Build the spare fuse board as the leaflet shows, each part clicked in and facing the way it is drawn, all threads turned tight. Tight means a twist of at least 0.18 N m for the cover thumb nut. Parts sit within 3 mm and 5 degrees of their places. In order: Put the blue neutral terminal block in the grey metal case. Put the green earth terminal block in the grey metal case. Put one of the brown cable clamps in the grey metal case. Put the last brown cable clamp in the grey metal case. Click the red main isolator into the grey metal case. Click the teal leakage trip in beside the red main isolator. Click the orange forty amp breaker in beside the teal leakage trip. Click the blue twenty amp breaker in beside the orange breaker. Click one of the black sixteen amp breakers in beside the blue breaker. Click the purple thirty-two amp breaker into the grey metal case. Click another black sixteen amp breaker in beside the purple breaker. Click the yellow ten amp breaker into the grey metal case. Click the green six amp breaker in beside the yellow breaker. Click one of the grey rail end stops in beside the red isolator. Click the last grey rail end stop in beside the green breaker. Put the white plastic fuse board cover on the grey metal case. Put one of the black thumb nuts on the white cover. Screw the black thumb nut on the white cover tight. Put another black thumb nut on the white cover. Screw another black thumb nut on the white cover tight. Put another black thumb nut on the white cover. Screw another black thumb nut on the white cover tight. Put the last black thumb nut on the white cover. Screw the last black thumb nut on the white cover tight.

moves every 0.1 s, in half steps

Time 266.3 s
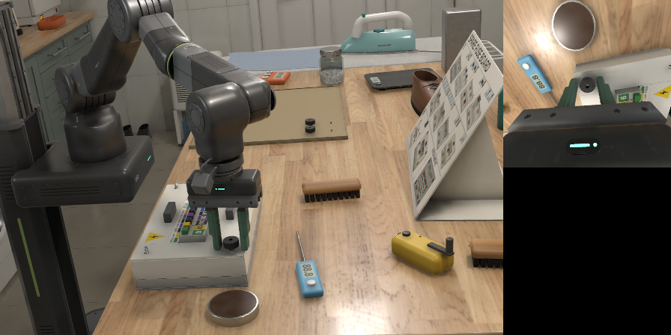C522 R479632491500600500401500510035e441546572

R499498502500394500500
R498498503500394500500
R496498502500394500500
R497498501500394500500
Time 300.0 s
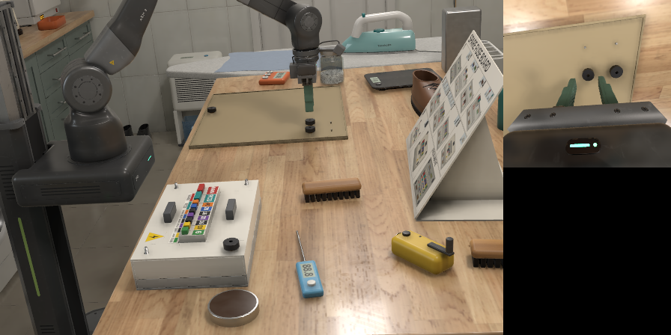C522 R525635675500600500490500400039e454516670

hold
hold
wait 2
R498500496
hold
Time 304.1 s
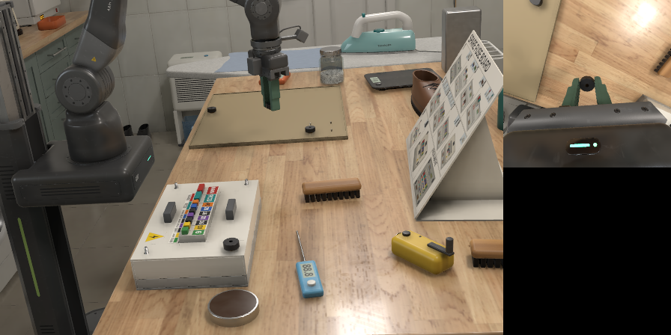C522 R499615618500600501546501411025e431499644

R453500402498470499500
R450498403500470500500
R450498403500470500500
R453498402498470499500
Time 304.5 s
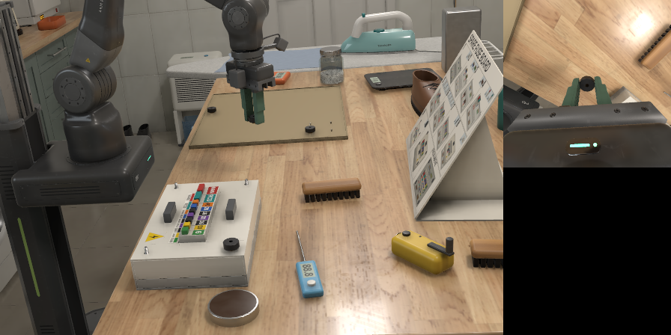C522 R489615596500600501565501424025e427498636

R455498403497470501500
R453498402497470501500
R453500402499470502500
R452500404500470500500
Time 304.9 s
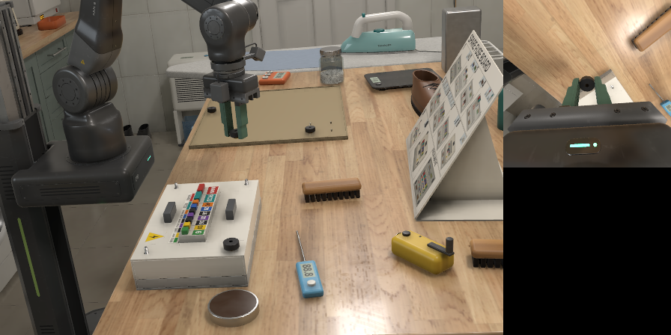C522 R479615575500600501580501441025e426499627

R454500405498470499500
R454498405498472499500
R453498402497472501500
R453498402499470502500
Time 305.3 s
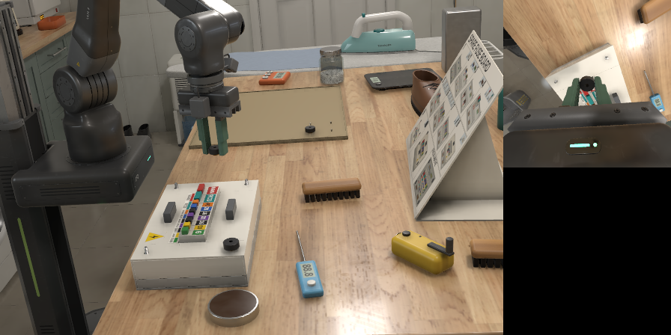C522 R469615553500600500591500459025e425502616

R454498405499470502500
R454498405498470499500
R454500405498470499500
R452500404500470500500
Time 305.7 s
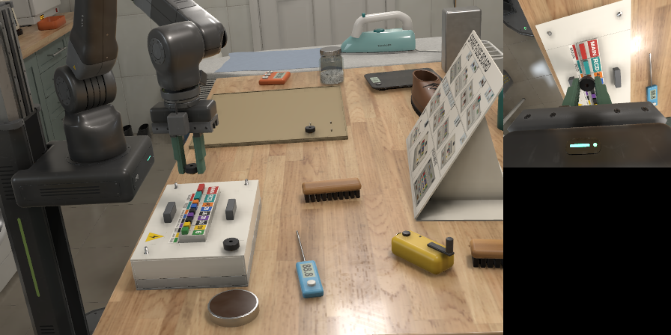C522 R460615532500600501598500481025e424507604

R454502405499470502500
R454502405497470501500
R454506405498470499500
R454508405498472499500
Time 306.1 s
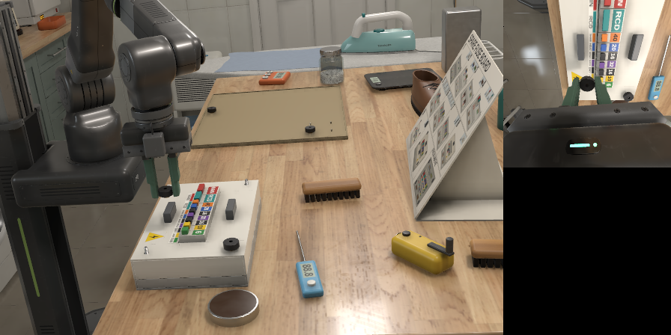C522 R450616511500600501600500503025e423514591

R454516407500472500500
R458520417500474500500
R471524441498482499500
R484522469497490501500
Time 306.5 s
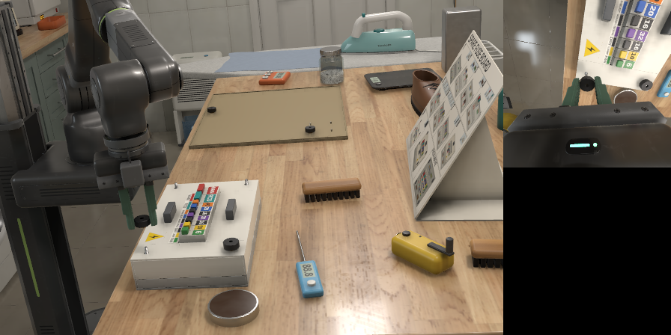C522 R442621495500600501598499519025e421524578

R495514490
hold
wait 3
R498498503
R498498506
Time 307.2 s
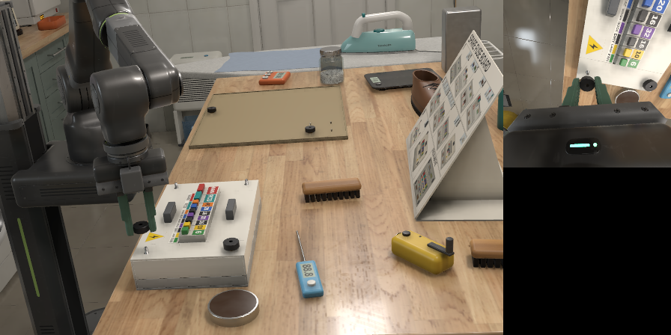C522 R442622494500600500598500520025e421526577

hold
hold
hold
R501510503
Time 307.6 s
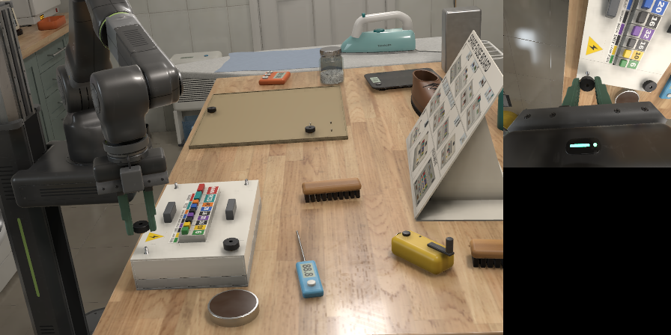C522 R442622494500600500598500520025e421525577

R501524503
R501532503
R501530503
R501522503
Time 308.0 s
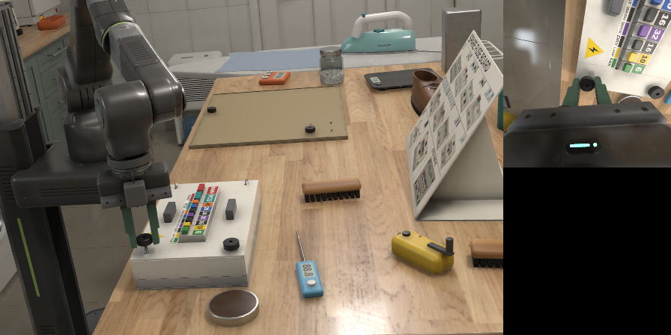C522 R443629495500600500598500520025e422528575

R499516502
R498512503
R499510502
R499504502
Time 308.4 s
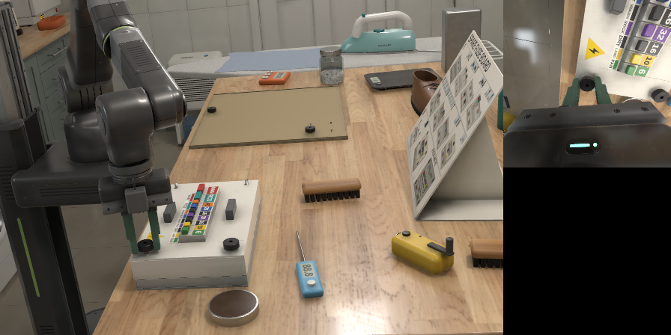C522 R443631495500600500598500520025e423529574

hold
hold
R499504502500542500500
R499504502500586500500
R499504502501604498500
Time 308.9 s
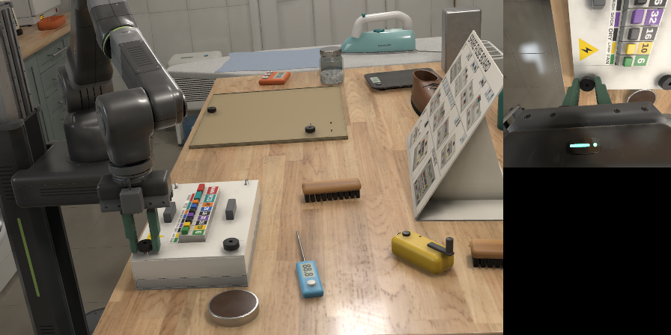C522 R443631495500600500599500490025e423529574

R499504502501606498500
R499504502500608500500
R499504502500608500500
R501504503500606500500
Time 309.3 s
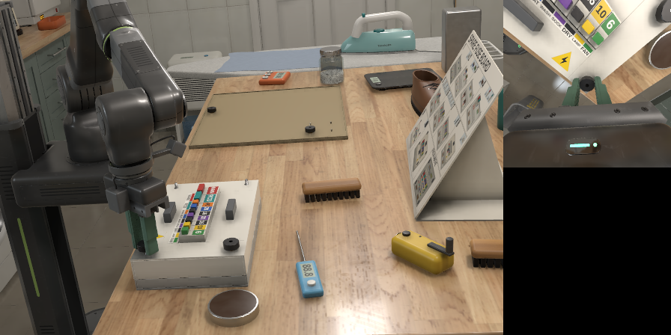C522 R442631495500600500563500422025e423529574

R499504502500606500500
R499504502498608499500
R499504502498608499500
R499504502500606500500
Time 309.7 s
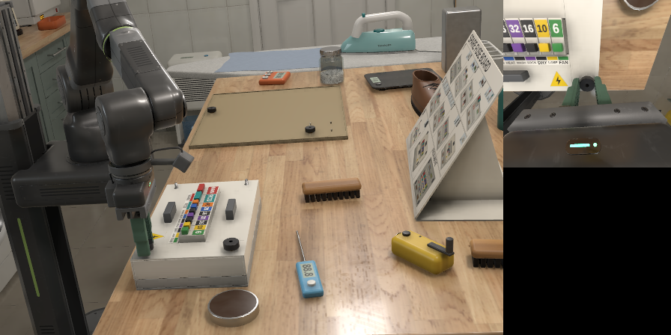C522 R442631495500600500490500401025e423529574

R499504502500606500500
R499504502500608500500
R499504502500608500500
R499504502500606500500
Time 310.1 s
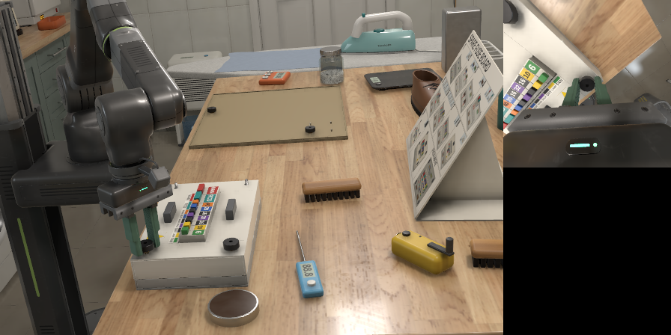C522 R443631495500600500422500437025e423529574

R499504502500606500500
R499504502500608500500
R499504502500608500500
R499504502500606500500
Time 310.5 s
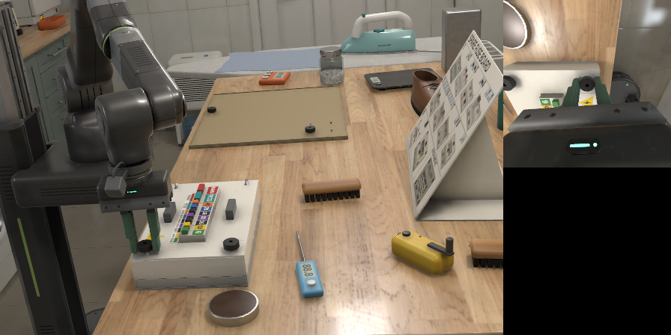C522 R443631495500600500401500510025e423529574

R499502502500606500500
R499502502500608500500
R499502502500608500500
R499502502500606500500
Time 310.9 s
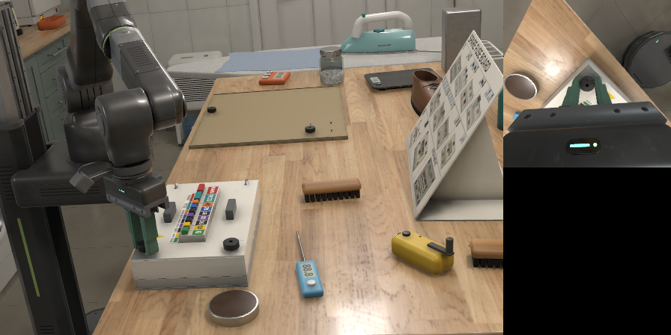C522 R443631495500600500437500578025e423529574

R499502502500606500500
R499502502500606500500
R499502502500608500500
R499502502500608500500
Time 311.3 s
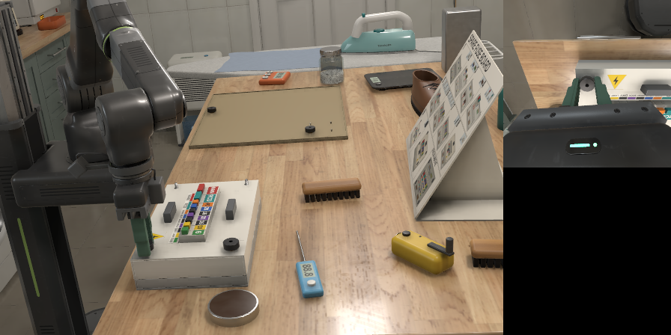C522 R443632495500600500510500599025e423529574

R499502502500600500500
R499502502500562500500
R499502502500524500500
hold
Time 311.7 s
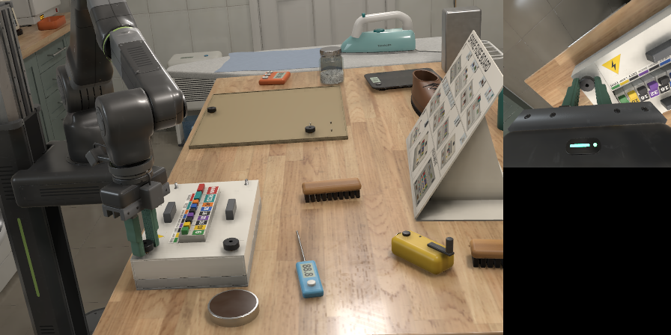C522 R443632495500600500554500584025e423529574

hold
R499502502500500500510
hold
hold
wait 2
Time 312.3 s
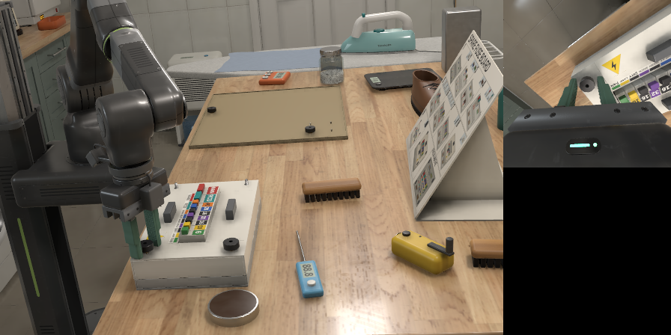C522 R443632495500600500555500584035e423529574

hold
R499496502500494500500
R499498502500456500500
R499498502500416500500
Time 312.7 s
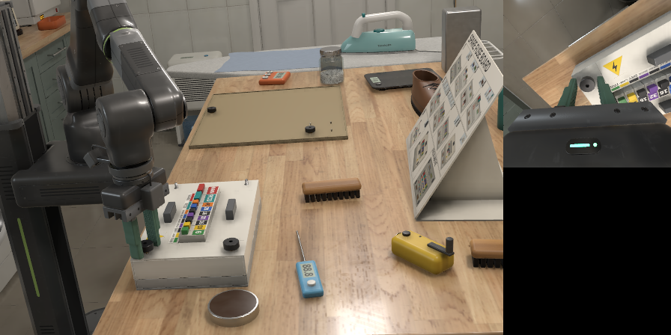C522 R443632495500600500543500590035e423529574

R498498503500398500500
R499498502500396500500
R499498502500396500500
R499498502500394500500
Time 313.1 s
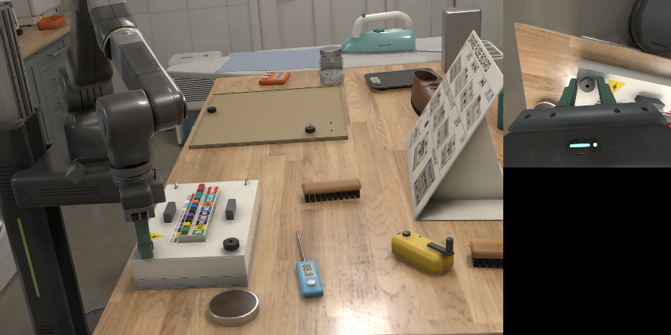C522 R443632495500600500469500595035e423529574

R501498503500394500500
R501498503500394500500
R499500502500394500500
R496498502500396500500
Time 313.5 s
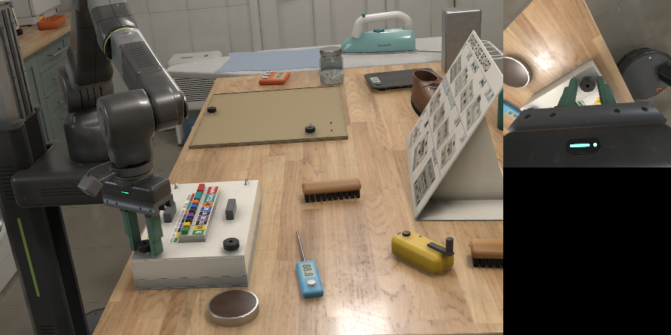C522 R443632495500600500410500544035e423529574

R498498503500396500500
R499498502500394500500
R499500502500394500500
R499498502500394500500
